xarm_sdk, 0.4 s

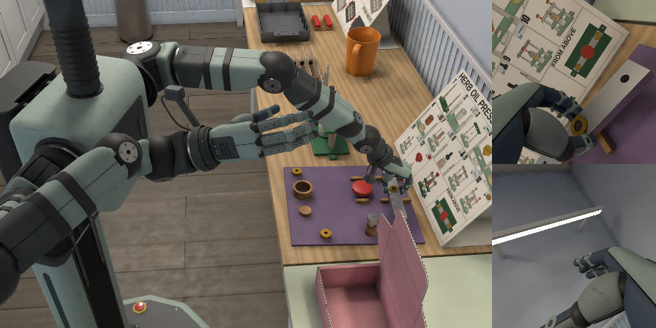R 476 -137 604, 70 70 11, 61 -67 42, 81, tips 13 -10 103, 18 89 104, 3 90 105, -11 90 102. L 679 341 69, -2 10 -99, -96 -29 -1, 24, tips 13 -21 104, 19 -57 105, 6 -57 105, -8 -34 48. Base. Camera 584 -730 1032, -21 73 -65, 96 27 -1
right.set_servo_cartesian([475.9, -136.7, 603.7, 75.6, -64.2, 147.9])
right.set_gripper_position(850)
right.move_thumb(12.5, -10.3, 103.3)
right.move_index(17.8, 89.0, 104.3)
right.move_middle(3.3, 89.6, 105.3)
right.move_ring(-10.6, 89.9, 102.2)
left.set_servo_cartesian([679.2, 340.7, 69.1, -179.3, 5.8, -72.9])
left.set_gripper_position(251)
left.move_thumb(12.8, -20.9, 104.3)
left.move_index(19.2, -57.3, 105.3)
left.move_middle(6.4, -57.4, 104.8)
left.move_ring(-8.2, -34.1, 48.4)
base.move(0.0, 0.0, 0.0)

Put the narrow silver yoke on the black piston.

right.set_servo_cartesian([475.1, -136.1, 604.0, 75.6, -64.2, 147.9])
left.set_servo_cartesian([637.8, 399.1, 129.8, -179.6, 4.5, -72.4])
left.set_gripper_position(97)
left.move_thumb(16.6, -53.8, 90.1)
left.move_index(17.4, -39.5, 99.3)
left.move_middle(4.9, -40.6, 97.8)
left.move_ring(-8.2, -35.9, 47.3)
base.move(0.0, 0.1, 0.0)
